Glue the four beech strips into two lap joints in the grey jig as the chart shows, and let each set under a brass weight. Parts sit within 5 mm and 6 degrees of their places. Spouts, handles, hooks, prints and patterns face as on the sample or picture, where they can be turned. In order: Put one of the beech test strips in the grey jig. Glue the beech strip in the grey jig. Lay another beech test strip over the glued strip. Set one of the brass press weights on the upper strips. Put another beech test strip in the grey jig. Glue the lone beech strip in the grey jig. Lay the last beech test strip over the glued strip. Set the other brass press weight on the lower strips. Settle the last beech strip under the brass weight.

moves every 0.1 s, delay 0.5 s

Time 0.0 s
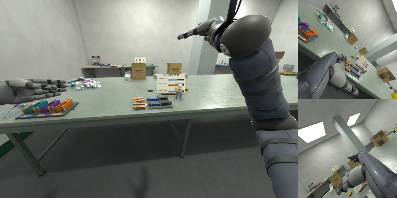C525 R541484360447503585578463550096t515488623i521606624m504606625r487607622l472604602e599553311 L421528333588512546547487413096t515512623i521394624m504394625r487393622l472396602e378593256 E487525

hold
R500498500 L500498500
R500495500e500495500 L500495500e500495500
R500490499e501490500 L500490500e500490499
R500485499e501485500 L500485499e500486499
R500481499e500481500 L500481499e500482500
R500477500e499478500 L500478500e500478501
R500474500e498476501 L500474500e500475503
R500476500e499478501 L500476500e500477502
R500478500e499479500 L501478500e500478500
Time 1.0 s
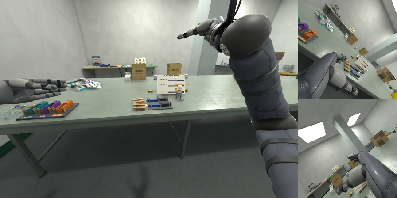C525 R541483360447503585578463550096t515488623i521606624m504606625r487607622l472604602e599554311 L421528333588512546547487413096t515512623i521394624m504394625r487393622l472396602e378593256 E487525

R500479500e500479500 L500479500e500479499
R500478500e500478500 L500477500e500478500
R500478500e500478500 L500478500e500478500
R500478500e500478500 L500478500e500478500
R500478500e500479500 L500478500e500479500
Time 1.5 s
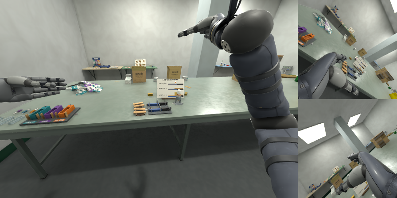C525 R541482360447503585578463550096t515488623i521606624m504606625r487607622l472604602e598553312 L421526333588512546547487413096t515512623i521394624m504394625r487393622l472396602e378592257 E487525

R500480500e500480500 L500480500e500480499
R500480499e501480500 L500480500e500480499
R501479499e501479499 L500479499e500479499
R501478500e501479500 L500479499e500479500
R500479500e500479500 L500479500e500479500
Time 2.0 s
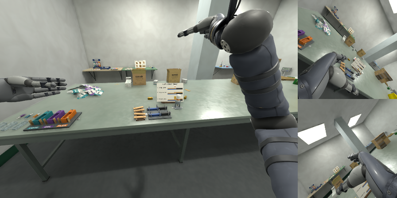C525 R541482360447503585578463550096t515488623i521606624m504606625r487607622l472604602e598554312 L421526333588512546547487413096t515512623i521394624m504394625r487393622l472396602e378592257 E487525

R499479500e500478500 L500478500e500478500
R500478500e500478500 L500478500e500478500
R500478499e500479500 L500479500e500479500
R500479499e500480500 L500479500e500480500
R500479500e500480500 L500479500e500479500
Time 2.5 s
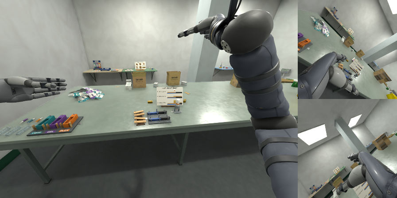C525 R541482360447503585578463550096t515488623i521606624m504606625r487607622l472604602e598554312 L421526333588512546547487413096t515512623i521394624m504394625r487393622l472396602e378592257 E487525

R500480500e500480500 L500480500e500480500
R500483500e501482499 L500483500e500482499
R500487500e503485499 L500487499e500486497
R500492500e503490499 L500491499e501491497
R500496500 L500496500
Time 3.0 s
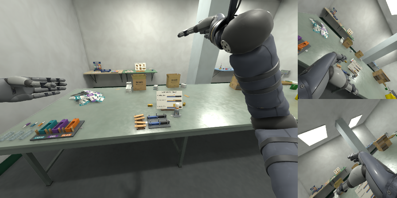C525 R541482360447503585578463550096t515488623i521606624m504606625r487607622l472604602e598554312 L421526333588512546547487413096t515512623i521394624m504394625r487393622l472396602e378592257 E487525

hold
hold
R500499500
hold
hold
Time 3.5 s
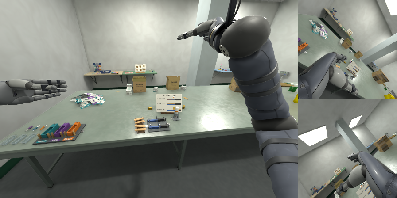C525 R541484360447503585578463550096t515488623i521606624m504606625r487607622l472604602e599554311 L421528333588512546547487413096t515512623i521394624m504394625r487393622l472396602e378593256 E487525

B500500495
B500500486
B500500474
R503500500 L502499501 B500500464
L503499501 B500500455
B500500448
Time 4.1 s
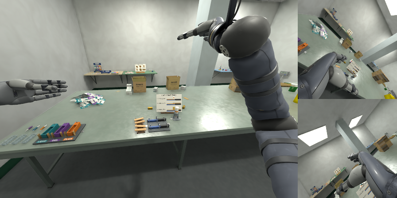C525 R541484360447503585578463550096t515488623i521606624m504606625r487607622l472604602e599554311 L421528333588512546547487413096t515512623i521394624m504394625r487393622l472396602e378593256 E487525

R501500499 B500500441
B500500434
B500500429
R502499500 L502499500 B500500425
B500500423
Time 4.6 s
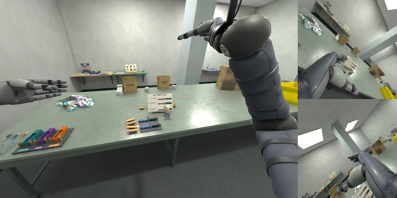C525 R541484360447503585578463550096t515488623i521606624m504606625r487607622l472604602e599554311 L421528333588512546547487413096t515512623i521394624m504394625r487393622l472396602e378593256 E487525

B500500421
R500500499 B500500421
B500500423
B500500426
B500500430
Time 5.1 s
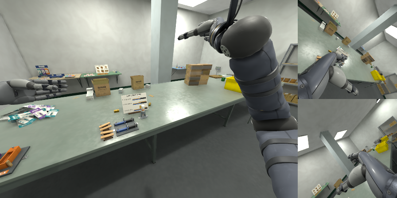C525 R542484360447503585578463550096t515488623i521606624m504606625r487607622l472604602e599554311 L421528333588512546547487413096t515512623i521394624m504394625r487393622l472396602e378593256 E487525

B500500436
B500500443
L499500499 B500500450
B500500458
R498499500 L499500499 B500500468
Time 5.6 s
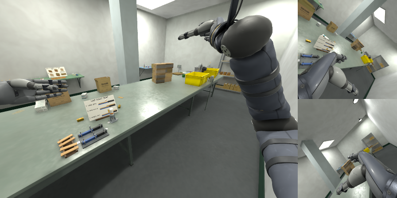C525 R542484360447503585578463550096t515488623i521606624m504606625r487607622l472604602e599554311 L421528333588512546547487413096t515512623i521394624m504394625r487393622l472396602e378593257 E487525

B500500478
L498500499 B500500488
R498500499 L497500499 B502500496
L498500499 B508500500
B517500501
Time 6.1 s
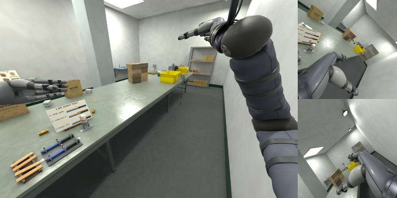C525 R542484360447503585578463550096t515488623i521606624m504606625r487607622l472604602e599554311 L421528333588512546547487413096t515512623i521394624m504394625r487393622l472396602e378593257 E487525

R499501504 B526500501
B535500501
B543500500
B550500500
B556500500
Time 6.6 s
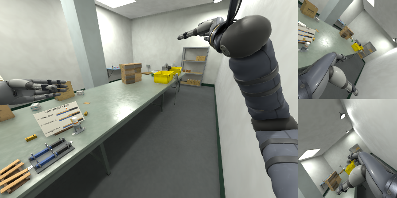C525 R541484360447502585578463550096t515488623i521606624m504606625r487607622l472604602e599554312 L421528333588512546547487413096t515512623i521394624m504394625r487393622l472396602e378593257 E487525

B561500500
B565500500
B567500501
B568500501
B567500500
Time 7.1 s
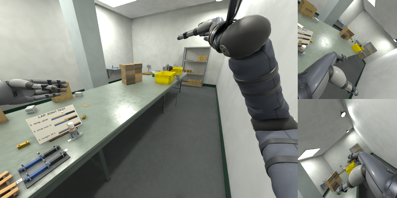C525 R541484360447503585578463550096t515488623i521606624m504606625r487607622l472604602e599554312 L421528333588512546547487413096t515512623i521394624m504394625r487393622l472396602e378593257 E487525

B566500500
B563500500
B558500500
B553500500
B546500500
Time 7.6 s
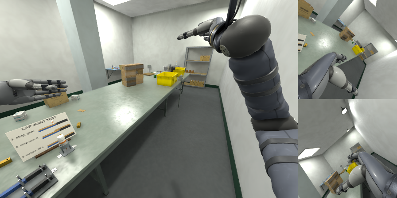C525 R541484360447503585578463550096t515488623i521606624m504606625r487607622l472604602e599554311 L421528333588512546547487413096t515512623i521394624m504394625r487393622l472396602e378593256 E487525

B539500500
B530500500
B521500500
B512500500
B505500502
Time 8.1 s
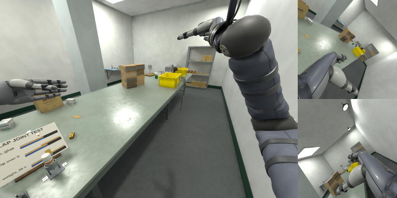C525 R541484360447503585578463550096t515488623i521606624m504606625r487607622l472604602e599554311 L421528333588512546547487413096t515512623i521394624m504394625r487393622l472396602e378593256 E487525

B503500509
B506500520
R498500501 B510500532
L497502503 B514501543
L497502502 B517501552
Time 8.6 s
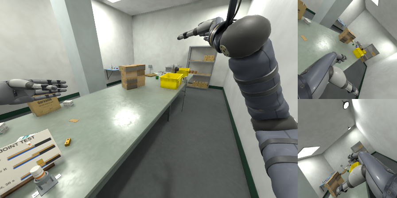C525 R541484360447503585578463550096t515488623i521606624m504606625r487607622l472604602e599554311 L421528333588512545547486413096t515512623i521394624m504394625r487393622l472396602e378593255 E487525

R497500501 B520501559
L499500498 B522501566
L499499499 B524502572
L498500500 B525502575
B525502575
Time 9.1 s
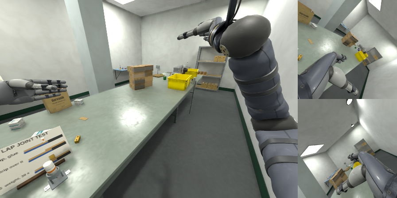C525 R541484360447503585578463550096t515488623i521606624m504606625r487607622l472604602e598554312 L421528333588512546547487413096t515512623i521394624m504394625r487393622l472396602e378593256 E487525

B525502575
B524502573
R500499498 B523502569
B521502563
B519501556
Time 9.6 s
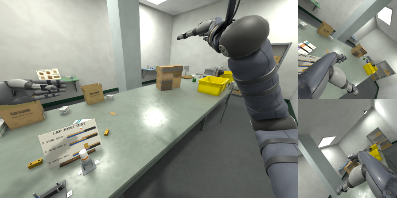C525 R541484360447503585578463550096t515488623i521606624m504606625r487607622l472604602e598554312 L420528333588512546547487413096t515512623i521394624m504394625r487393622l472396602e378593256 E487525

B516501547
L502499499 B513501539
R503500498 B509501528
L502499499 B505501516
R503499498 L503499500
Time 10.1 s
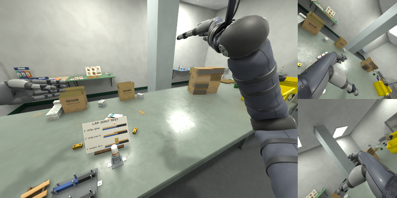C525 R541484360447503585578463550096t515488623i521606624m504606625r487607622l472604602e599554311 L420528333588512546547487413096t515512623i521394624m504394625r487393622l472396602e378593256 E487525

hold
hold
hold
hold
hold
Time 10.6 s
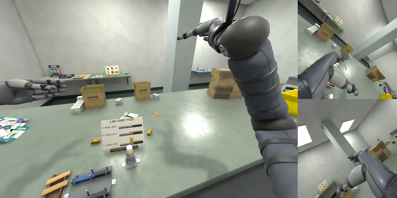C525 R541484360447503585578463550096t515488623i521606624m504606625r487607622l472604602e599554311 L420528333588512546547487413096t515512623i521394624m504394625r487393622l472396602e378593256 E487525

hold
hold
B500500500 E504503
E524516
E555537
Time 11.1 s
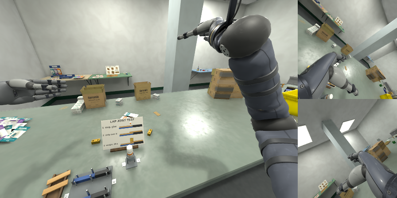C525 R541484360447503585578463550096t515488623i521606624m504606625r487607622l472604602e599554311 L421528333588512546547487413096t515512623i521394624m504394625r487393622l472396602e378593256 E487525

E584557
E599567
E592563
E565544
hold
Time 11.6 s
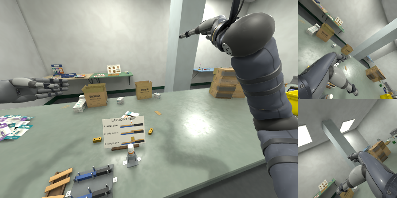C526 R545483359449503586580463548096t515488623i521606624m504606625r487607622l472604602e601553309 L424528335589512543545487411096t515512623i521394624m504394625r487393622l472396602e379592260 E489526

hold
hold
hold
hold
hold
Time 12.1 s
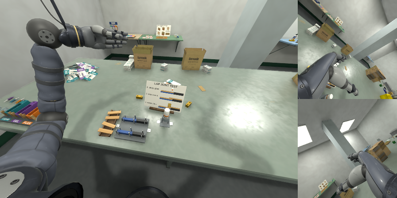C544 R599476328492503600593463508096t515488623i521606624m504606625r487607622l472604602e628546258 L480520359599512500501487401096t515512623i521394624m504394625r487393622l472396602e406585311 E515543

hold
Lm500503500
Li498500500m500520498r500513502l500503502
Li496500500m500547483r501546492l502524507
Li495500500m502556459r502561468l506556494
Lm502539454r502550450l507561465
Li498500500m502515467r501520456l504538454
Lr501504475l501510464
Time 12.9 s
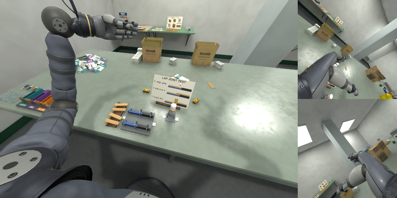C546 R604475323497503600593463504096t515488623i521606624m504606625r487607622l472604602e629545252 L486520361599512495496487401096t515512623i521394624m504396625r487393622l472396602e411584316 E517545

Ll500500488
Lt500499500i500502500r501500496l501499495
L497505500500501501500t500490501i500510501
L494513499501501503500t500487501i500512501r500500499
L489524499502502505500t500485501i500515501
